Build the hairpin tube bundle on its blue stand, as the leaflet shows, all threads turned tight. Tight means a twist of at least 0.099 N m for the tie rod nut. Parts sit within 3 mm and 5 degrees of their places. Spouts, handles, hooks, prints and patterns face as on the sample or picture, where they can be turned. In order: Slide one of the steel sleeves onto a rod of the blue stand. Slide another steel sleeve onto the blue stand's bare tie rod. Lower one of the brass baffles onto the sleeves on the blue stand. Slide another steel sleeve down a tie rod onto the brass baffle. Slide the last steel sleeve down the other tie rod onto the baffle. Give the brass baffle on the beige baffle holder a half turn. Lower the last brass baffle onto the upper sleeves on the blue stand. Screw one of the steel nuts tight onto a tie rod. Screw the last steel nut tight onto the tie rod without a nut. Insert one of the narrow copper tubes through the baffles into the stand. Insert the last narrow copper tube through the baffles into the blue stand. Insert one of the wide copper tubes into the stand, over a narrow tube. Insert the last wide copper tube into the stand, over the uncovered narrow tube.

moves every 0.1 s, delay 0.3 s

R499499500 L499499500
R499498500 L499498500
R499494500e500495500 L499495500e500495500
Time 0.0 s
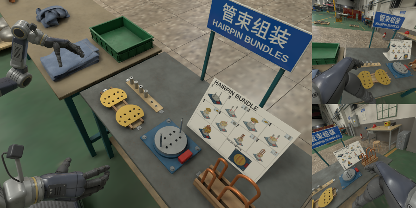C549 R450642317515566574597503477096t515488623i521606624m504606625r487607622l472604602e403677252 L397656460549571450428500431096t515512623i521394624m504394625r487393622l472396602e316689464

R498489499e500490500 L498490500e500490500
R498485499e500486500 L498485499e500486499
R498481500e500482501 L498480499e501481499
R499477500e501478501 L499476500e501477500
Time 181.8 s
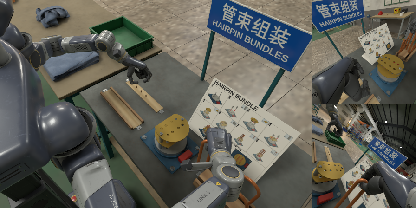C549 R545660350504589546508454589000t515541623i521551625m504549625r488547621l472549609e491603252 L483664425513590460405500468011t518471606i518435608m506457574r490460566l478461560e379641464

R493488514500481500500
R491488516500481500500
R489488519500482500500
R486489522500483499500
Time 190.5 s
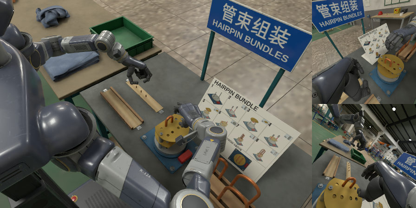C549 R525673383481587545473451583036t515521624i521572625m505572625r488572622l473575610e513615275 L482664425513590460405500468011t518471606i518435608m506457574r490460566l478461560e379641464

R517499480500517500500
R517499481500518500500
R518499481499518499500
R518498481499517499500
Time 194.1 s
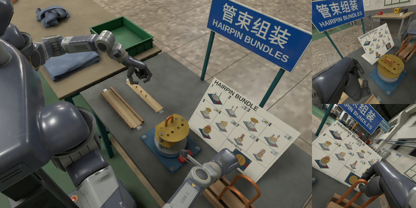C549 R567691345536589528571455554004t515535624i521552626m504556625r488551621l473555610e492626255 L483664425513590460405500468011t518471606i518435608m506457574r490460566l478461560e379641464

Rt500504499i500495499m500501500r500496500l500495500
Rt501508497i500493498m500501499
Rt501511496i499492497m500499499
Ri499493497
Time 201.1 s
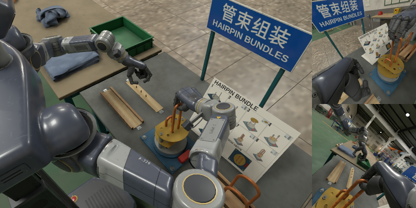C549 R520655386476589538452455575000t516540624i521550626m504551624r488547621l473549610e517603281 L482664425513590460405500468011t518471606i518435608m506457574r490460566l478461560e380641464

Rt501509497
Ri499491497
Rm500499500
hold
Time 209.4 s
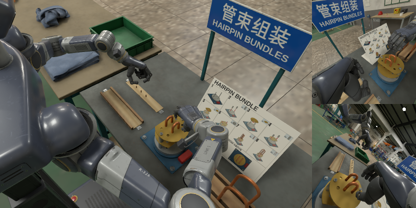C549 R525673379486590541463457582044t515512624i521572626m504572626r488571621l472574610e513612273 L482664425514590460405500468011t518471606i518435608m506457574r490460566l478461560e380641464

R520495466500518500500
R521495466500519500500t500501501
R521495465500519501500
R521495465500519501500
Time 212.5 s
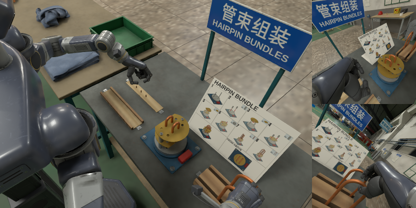C549 R571681311533590527569457558019t515530625i521564626m504565625r488565622l472568609e477613245 L483664425513590460405500468011t518471606i518435608m506457574r490460566l478461560e380641464

R498499500t500506500i500494500m500495500r500495500l500495500
Rt500506500i500494500m500495500r500495500l500495500
Rt500506500i500495500m500495500r500495500l500495500
Rt500502499i500497499m500494500r500495500l500495500
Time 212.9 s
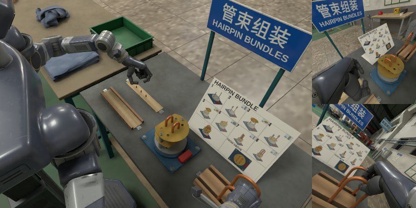C549 R571684311533590527570457558006t515537625i521557626m504558625r488559622l472561609e477616245 L483664425513590460405500468011t518471606i518435608m506457574r490460566l478461560e380641464

Rt500507497i500495498m500500499r500493500l500493500
Rt501512496i499493497m500500499r500499499
R499496500t502517494i499494497m500500499r500499499
R499492500
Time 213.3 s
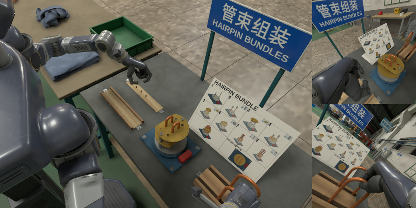C549 R571684311533590527570457558000t515538626i521553626m504552626r487553622l472555609e477616245 L483664425513590460405500468011t518471606i518435608m506457574r490460566l478461560e380641464

R499485500t502516495r500499500
R498480501500499499500
R496475504500497499500
R494473507500494500500
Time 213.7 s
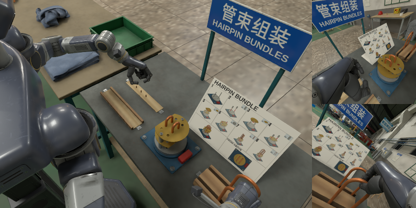C549 R571682311533590527570457558000t514538625i520552626m504552624r487552622l472550609e477614245 L483664425513590460405500468011t518471606i518435608m506457574r490460566l478461560e380641464

R492474510500491500500
R491477513501489500500t503516495i500495498r501498499e501488501
R489480516501486500500e504495502
R488483518501483500500
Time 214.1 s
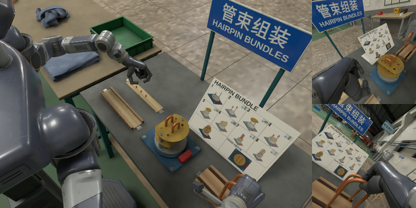C549 R569671313531590529566457562000t514538625i520552626m504552624r487552622l472550609e477606245 L483664425513590460405500468011t518471606i518435608m506457574r490460566l478461560e380641464

R487486519501482500500
R487488520501482500500
R487488521501482500500
R487488520501482500500
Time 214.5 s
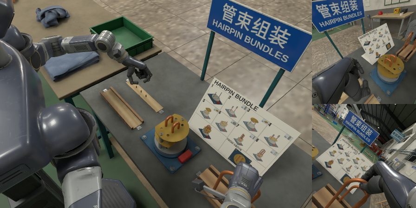C549 R565664321524590537550456575000t514538625i521552626m504552624r488552622l472550609e478602246 L483664425513591460405500468011t518471606i518435608m506457574r490460566l478461560e380641464

R487487520501481500500t504516495
R487487520501482500500
R487488520501482500500
R487488521501482500500
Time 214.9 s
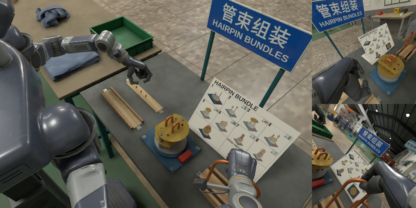C549 R559659330512589543528455585000t514538625i521552626m504552624r488552622l472550609e484602248 L483664425513590460405500468011t518471606i518435608m506457574r490460566l478461560e380641464

R487488521501482500500
R487488521501482500500
R487488521501482500500
R487488521500482500500
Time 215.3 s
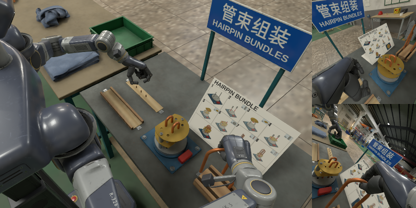C549 R553654339500589546503454589000t515538625i521552626m504552624r488552622l472550609e492601253 L483664425513591460405500468011t518471606i518435608m506457574r490460566l478461560e380641464

R486488521500482500500
R486488522501482500500
R485488525501482500500
R483489527501482500500
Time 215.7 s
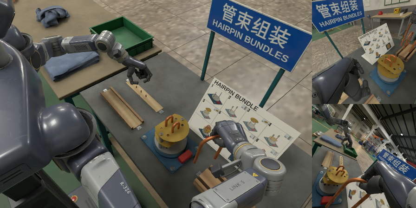C549 R548649348487589545478454586000t515538625i521552626m504552624r488552622l472550609e501600260 L483664425513591460405500468011t518471606i518435608m506457574r490460566l478461560e380641464

R480490529501483500500
R477492532501485500500
R475494534501487500500
R473496535501490500500t505516495r500499500
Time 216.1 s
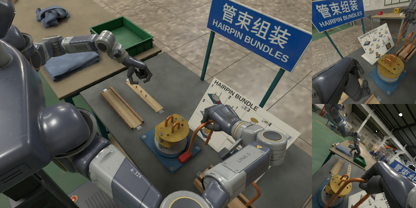C549 R541644359475588541456452576000t515538625i521552626m504552624r488552622l472550609e510600270 L483664425513591460405500468011t518471606i518435608m506457574r490460566l478461560e380641464

R471498535500493500500
R471500535500495500500e510497522
R473501533501497500500
R475502530501498499500
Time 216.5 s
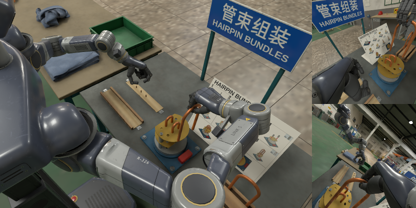C549 R530643374468587536443451566000t515538625i521552626m504552624r488552622l472550609e517600281 L483664425513590460405500468011t518471606i518435608m506457574r490460566l478461560e379641464

R477502526
R480502523500499500500
R484502518
R488501513
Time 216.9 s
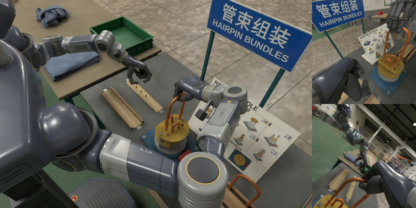C549 R518644389466588535439452563000t516538625i521552626m504552624r488552622l472550609e520599289 L482664425513590460405500468011t518471606i518435608m506457574r490460566l478461560e380641464

R492500507
R495499503
R497499501
hold
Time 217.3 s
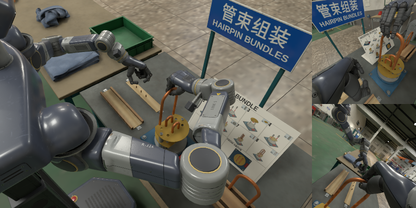C549 R512645396466588534439452563000t516538625i521552626m504552624r488552622l472550609e522600294 L482664425513590460405500468011t518471606i518435608m506457574r490460566l478461560e380641464

hold
hold
hold
hold
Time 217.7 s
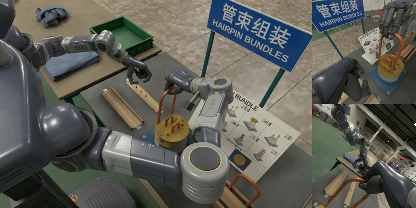C549 R512645397466587534439452563000t516538625i521552626m504552624r488552622l472550609e522600294 L482664425513590460405500468011t518471606i518435608m506457574r490460566l478461560e380641464

R500499498
hold
hold
hold
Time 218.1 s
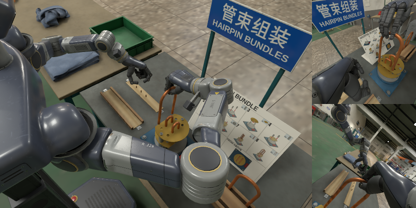C549 R512645397466587535439451563000t516538625i521552626m504552624r488552622l472550609e522600294 L482664425513590460405500468011t518471606i518435608m506457574r490460566l478461560e380641464

R499500498
R500500497500501500500
R501501495500502500500
R503501493500502500500
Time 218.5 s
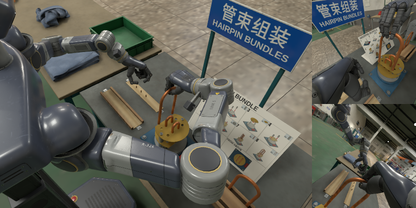C549 R512645397466587535439451563000t516538625i521552626m504552624r488552622l472550609e522600294 L482664425513590460405500468011t518471606i518435608m506457574r490460566l478461560e380641464

R504502492500502500500
R504502491500503500500
R503502492500503500500
R502501494500502500500
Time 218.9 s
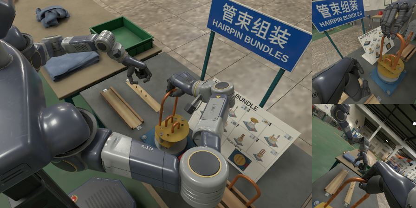C549 R513646394467587535441451564000t516538625i521552626m504552624r488552622l472550609e521600292 L482664425513590460405500468011t518471606i518435608m506457574r490460566l478461560e380641464

R501500496
R500500497500501499500
hold
hold
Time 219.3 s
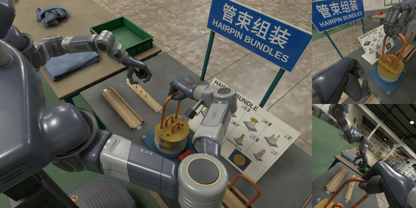C549 R515647392468587537443451567000t516538625i521552626m504552624r488552622l472550609e520601289 L482664425513590460405500468011t518471606i518435608m506457574r490460566l478461560e380641464

hold
hold
hold
hold
